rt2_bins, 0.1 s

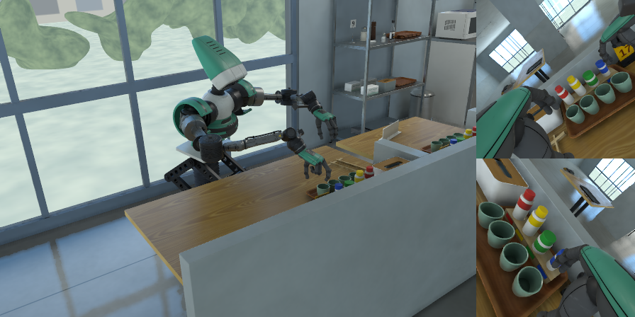R 660 -130 110, 9 3 -100, 99 8 9, 70, tips 15 4 125, 24 89 126, 6 89 125, -10 39 65, -22 39 60. L 605 130 197, 28 -13 -95, -85 44 -31, 69, tips 15 -4 124, 24 -89 125, 7 -89 125, -10 -40 66, -21 -39 59. Base. Camera 1279 -1688 913, -50 77 -39, 85 52 -6

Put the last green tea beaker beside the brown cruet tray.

0 121 119 140 128 128 128 68 128 128 128 128 128 128 128 128 128 128 128 128 128 128 128 128 128 128 128 128 128 71 128 128 128 128 128 128 128 128 128 128 128 128 128 128 128 128 128 128
